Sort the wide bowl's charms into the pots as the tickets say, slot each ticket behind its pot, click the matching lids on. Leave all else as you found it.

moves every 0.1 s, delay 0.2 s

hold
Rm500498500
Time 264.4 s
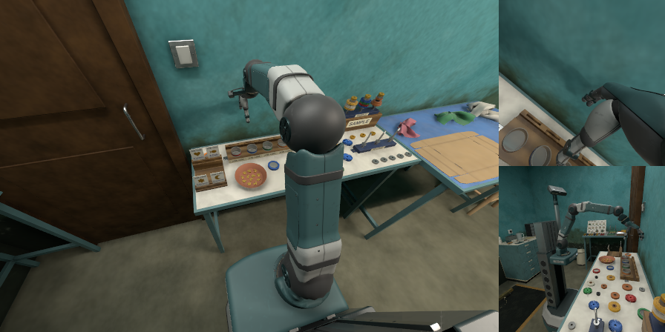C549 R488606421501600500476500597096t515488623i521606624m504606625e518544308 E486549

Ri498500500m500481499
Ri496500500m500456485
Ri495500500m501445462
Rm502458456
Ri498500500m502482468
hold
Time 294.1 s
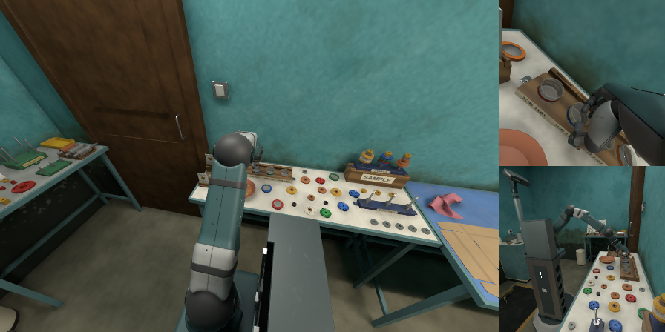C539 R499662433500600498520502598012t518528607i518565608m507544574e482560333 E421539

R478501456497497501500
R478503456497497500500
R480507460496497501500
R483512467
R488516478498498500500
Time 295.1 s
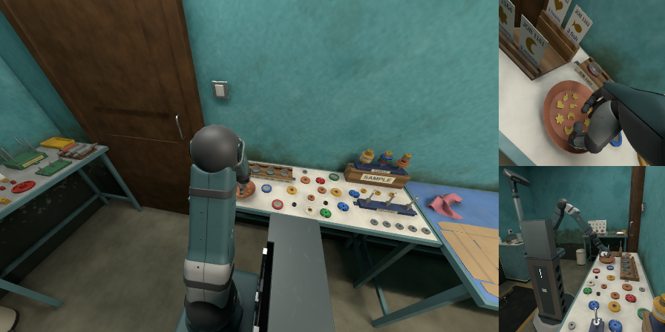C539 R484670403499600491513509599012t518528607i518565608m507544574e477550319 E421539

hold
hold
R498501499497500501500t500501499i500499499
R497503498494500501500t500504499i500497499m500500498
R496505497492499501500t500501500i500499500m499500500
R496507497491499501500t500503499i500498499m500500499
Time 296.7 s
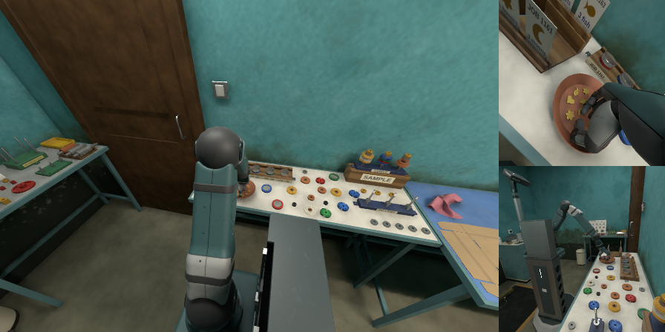C539 R483676402497597478512523597003t518534605i519559606m506543573e477554326 E421539

R506500512t500498501i499504503m500500502
R506500511500501500500i499504502m500500501
R503498506i499504502
R501494502501500500500
R501491501504500499500
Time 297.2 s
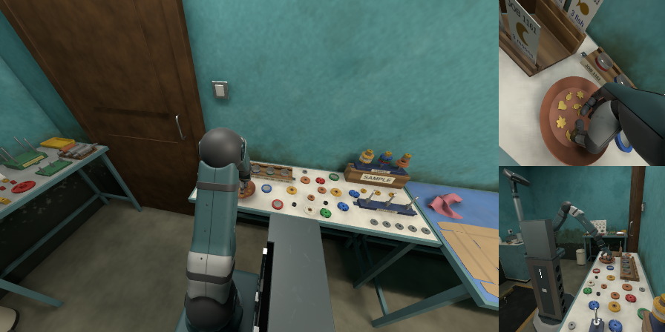C539 R485675407497597478514523596004t518533606i518560607m507543574e478555328 E421539

R503490503507500499500i500499499
R504493505510501499500
R505497505512501498500i500498499
R505499505511501498500
R503500504508501499500i500499500
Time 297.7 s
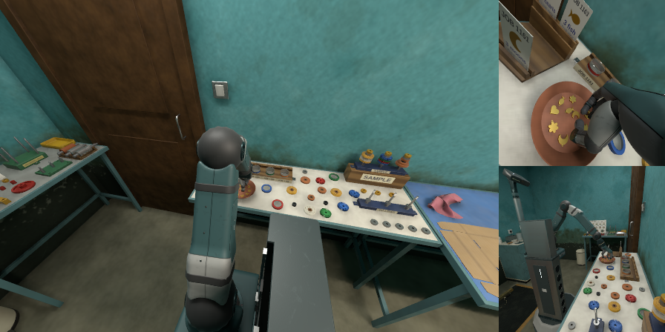C539 R486672409498599490515510598006t518532606i518562608m507543574e478553324 E421539

R502500502505500499500
R501500501
R500500500500500500500
hold
R499501500500501501500t499495501i499505500
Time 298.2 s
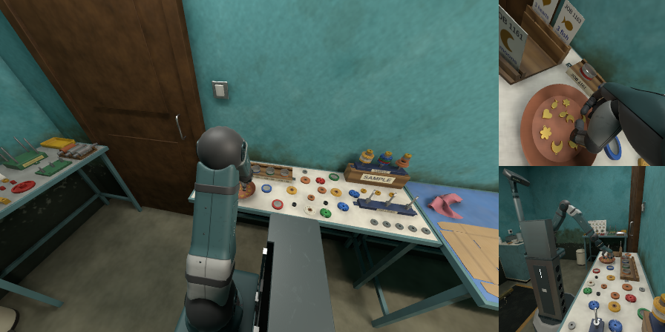C539 R488672411500600500515500599005t518532606i518561608m507543574e478553324 E421539

R496503500500503503500
R494506500501505504500t500496500
R494510500501504504500
R496513500500503503500
R498510500
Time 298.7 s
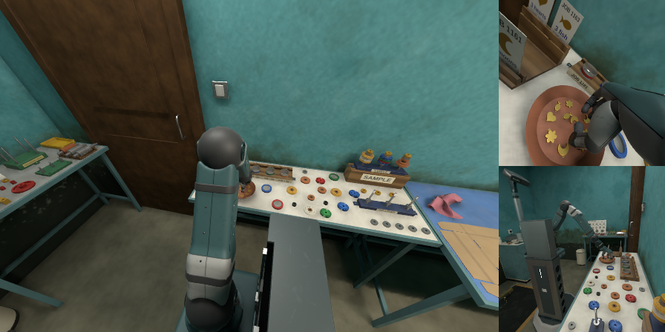C539 R485674411495600501521500598012t517528606i517566608m507543574e478554326 E421539

R499505500
hold
R500501500
hold
hold
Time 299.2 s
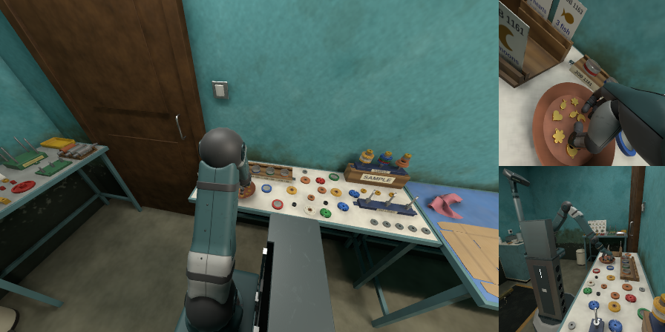C539 R485677411494600501522501598012t518528606i517566608m507543574e478555328 E421539

Rt500505500i501495500
hold
Ri501495500
Ri500495500
Rt500501500i500495500
Rt500498500i500499499
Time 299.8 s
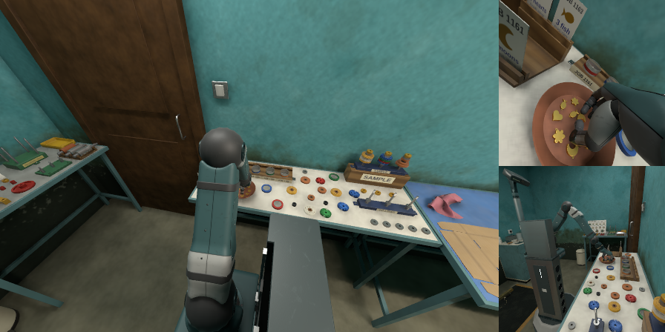C539 R485677411494600501522500598005t518532606i518561608m507543574e478555328 E421539

Rt500500499i500498498m500500498
Rt500501498m500500497
Rt501503499i501496499m500500497
R500499500t500503499m500500497
Rm500500497
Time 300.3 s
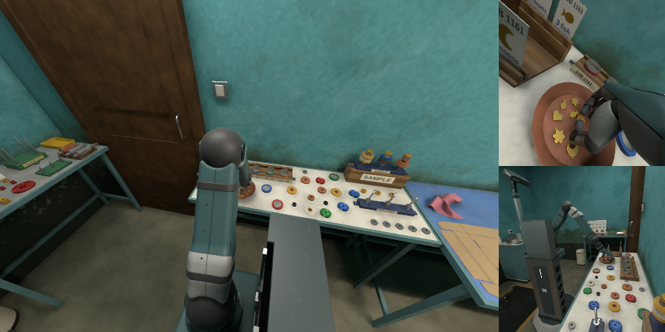C539 R485677411494600501522501598004t518532605i518559607m507543572e478555328 E421539

R500499500t500503499i500496498m500500497
R500499500m500500497
Rm500500497
Rm500500497
hold
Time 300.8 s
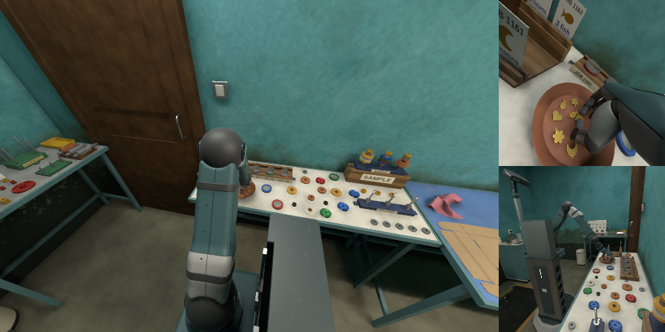C539 R485677411494600501522501598003t518533606i518558608m507543568e478555327 E421539

hold
R500497500t500503498i501496498m500501499
R500493500
R500485500
R500477501500499499500
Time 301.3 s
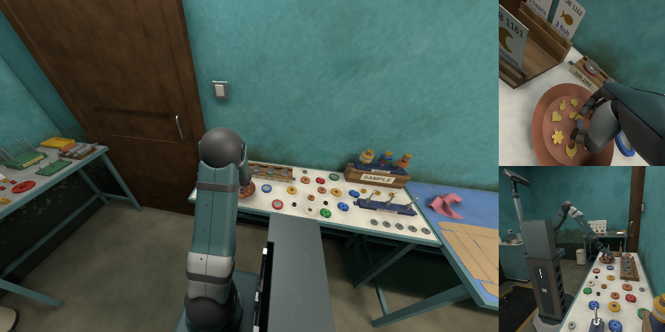C539 R485675411494600501522500598003t518533606i519558608m507544565e478554326 E421539

R499470510500498499500
R498468522500497499500
R498478537500496498500
R498490547500496498500
R497498552500496498500
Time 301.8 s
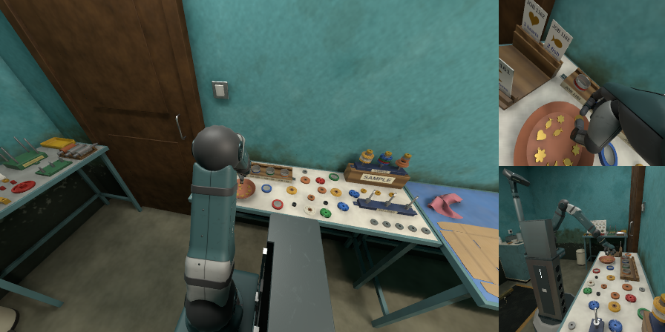C539 R485661420496600501517500598003t518533606i519558608m507544564e477552324 E421539

R497500551500496498500
R497502544500496498500
R498506537500497498500
R498510525501498499500
R499512513
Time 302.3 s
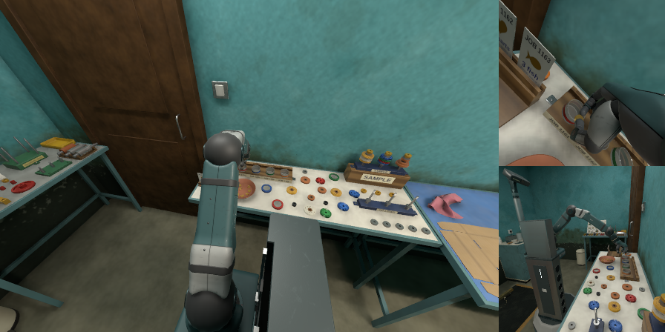C539 R484662443499600499511501599003t518533606i519558608m507544564e477563337 E421539

R499507505
hold
R500500500
hold
Rt500502499i500497499
Rt500501500i500499500
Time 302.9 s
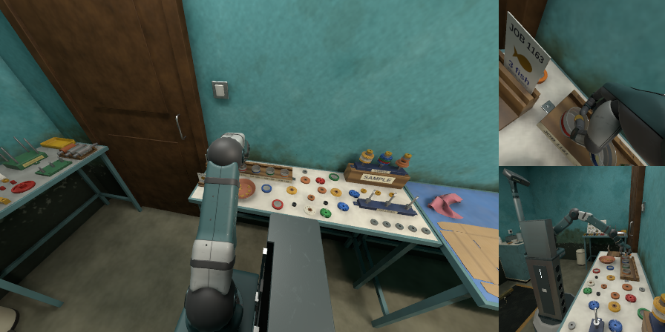C539 R483665449500600500510500600003t518533606i519558608m507544564e477570343 E421539

Rt500499500i500501500
Rt500496500i500504500
Rt500494500i500506500
Rt500496501i499507500m500499504
Rt500498500i499504500m500500506
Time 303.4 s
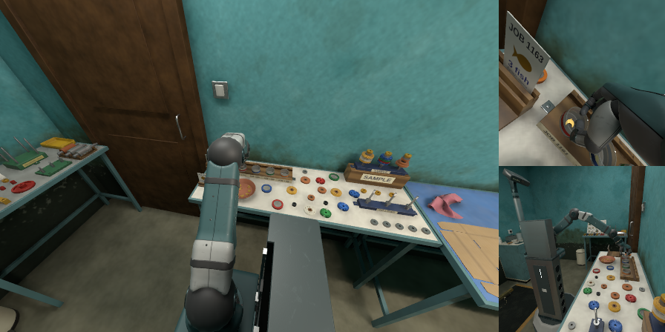C539 R483665449500600500510500600008t518530606i518561608m507544564e477570343 E421539

Rm500500506
Rm500500506
hold
R500499499
R500494495500498498500
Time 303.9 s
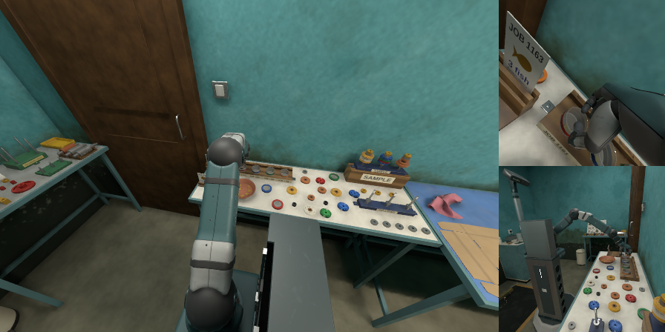C539 R483665449500600500510500600012t518528606i517565608m507543573e477570343 E421539

R500490489501495496500
R499491480501491493500
R498496474502488491500
R498499471502487490500
R499500469502487489500
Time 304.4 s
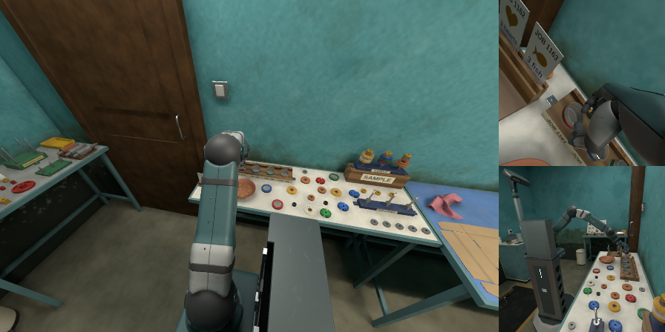C539 R483662442508600502499498600012t518528606i517565608m507543574e477565339 E421539

R499500468502487489500
R499500469502487489500
R499501469501487489500
R499502469501487489500
R499506471502488489500
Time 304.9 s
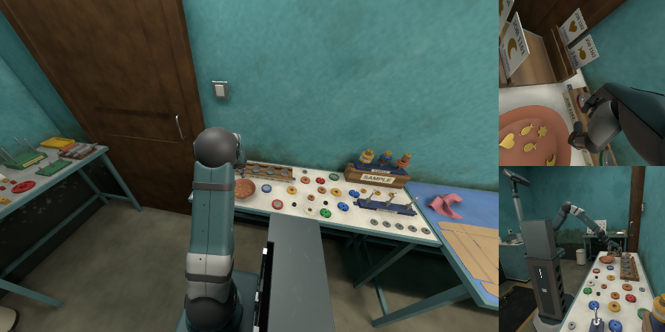C539 R483662424528595512471497596012t518528606i517565608m507543574e475553325 E421539

R499510474502489490500
R499516482501492493500
R500518489500496496500
R500513495
hold
